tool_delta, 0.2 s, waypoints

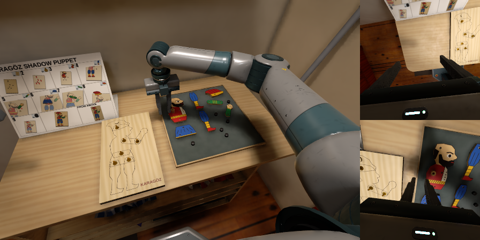R -68 531 521, 0 100 0, 96 0 27, 30. L -523 307 265, 0 100 0, 96 0 28, 128. Base. Head -16 49. Camera 602, 0 75 66, 100 0 0

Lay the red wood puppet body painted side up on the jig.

R526540511500501501500 L500500500 B500500500
